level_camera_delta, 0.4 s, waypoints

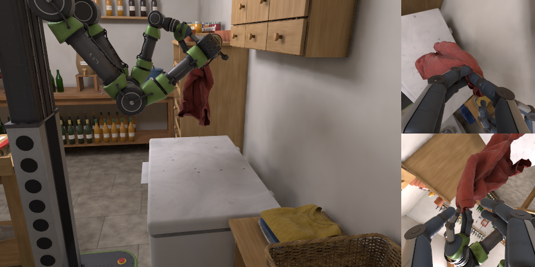R 25 88 1338, -20 43 88, -56 69 -46, 43, tips 0 -31 145, 12 30 147, -12 30 146. L -21 83 1437, 57 82 9, 78 -50 -38, 0, tips 0 9 146, 12 -3 147, -12 -5 147. Base. Camera 1484, 0 32 95, 100 -1 0

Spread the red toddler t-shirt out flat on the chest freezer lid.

R499503506500500500506t500497500i500503500m500503500 L500500500500500500501t500471483i500524486m500523488 B500500500
